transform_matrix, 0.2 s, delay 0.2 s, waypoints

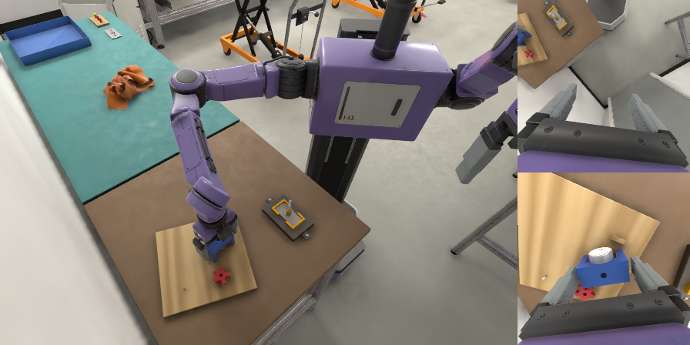R 486 -404 59, 0 0 -100, -81 59 0, 94. L 530 63 460, 0 0 -100, 0 100 0, 94. Base. Camera 825 -265 787, -63 -6 -78, -10 100 1
right matrix: -0.590 -0.807 0.003 0.486 -0.807 0.590 -0.001 -0.404 -0.001 -0.003 -1.000 0.059; gripper: 0.094
left matrix: -1.000 0.000 0.001 0.530 0.000 1.000 0.000 0.063 -0.001 0.000 -1.000 0.460; gripper: 0.094
base: 0.000 0.000 0.000

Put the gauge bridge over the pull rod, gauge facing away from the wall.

right matrix: -0.593 -0.805 0.005 0.486 -0.805 0.593 -0.001 -0.404 -0.002 -0.005 -1.000 0.059; gripper: 0.055
